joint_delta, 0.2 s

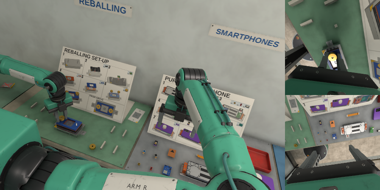R joints 9 115 0 115 116 -88 23, 417 -489 256, 0 0 -100, 0 -100 0, 110. L joints 85 26 -90 117 -96 90 150, 450 37 56, 0 1 -100, 85 -52 0, 27. Torso joints 600. Base. Camera -125 -486 793, 76 19 -61, 32 -94 11

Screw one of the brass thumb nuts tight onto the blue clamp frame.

R500496494504493505502500 L502499488500495490209489 T507 B500500500
